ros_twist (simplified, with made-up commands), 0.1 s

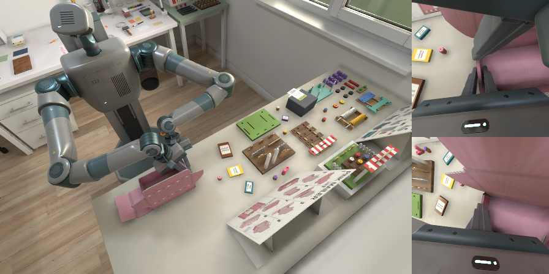R 660 103 81, 20 36 -91, 0 -93 -36, 0. L 632 107 24, 57 -4 -82, -7 -100 0, 18. Base. Camera 1110 -31 941, -53 28 -80, 54 84 -6

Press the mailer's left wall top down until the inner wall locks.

right_twist: {linear: {x: 0.000, y: 0.000, z: 0.000}, angular: {x: 0.00, y: 0.00, z: 0.00}}
right_gripper: {position: 0.000}
left_twist: {linear: {x: 0.000, y: 0.000, z: 0.000}, angular: {x: 0.00, y: 0.00, z: 0.00}}
left_gripper: {position: 0.018}
cmd_vel: {linear: {x: 0.000, y: 0.000}, angular: {z: 0.00}}
